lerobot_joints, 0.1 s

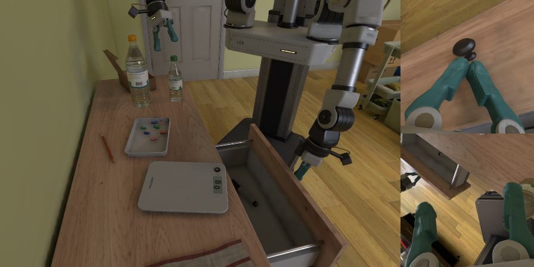R joints 15 21 -6 108 45 54 134, 485 -221 413, 27 48 -83, 3 -87 -49, 72. L joints 22 67 3 88 31 20 48, 501 287 125, 19 -17 -97, 98 14 17, 0. Torso joints 512. Camera 1074 335 627, -66 -47 -58, -58 82 1
{"right_j1.pos": 15.4, "right_j2.pos": 21.3, "right_j3.pos": -5.5, "right_j4.pos": 108.2, "right_j5.pos": 45.2, "right_j6.pos": 54.1, "right_j7.pos": 133.6, "right_grip.pos": 100, "left_j1.pos": 21.5, "left_j2.pos": 66.9, "left_j3.pos": 2.9, "left_j4.pos": 88.1, "left_j5.pos": 31.3, "left_j6.pos": 20.5, "left_j7.pos": 47.7, "left_grip.pos": 0, "t1.pos": 512.4}

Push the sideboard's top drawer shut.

{"right_j1.pos": 15.4, "right_j2.pos": 21.3, "right_j3.pos": -5.5, "right_j4.pos": 108.2, "right_j5.pos": 45.2, "right_j6.pos": 54.2, "right_j7.pos": 133.6, "right_grip.pos": 100, "left_j1.pos": 19.7, "left_j2.pos": 69.7, "left_j3.pos": 4.1, "left_j4.pos": 83.6, "left_j5.pos": 32.2, "left_j6.pos": 20.5, "left_j7.pos": 49.0, "left_grip.pos": 0, "t1.pos": 512.5}
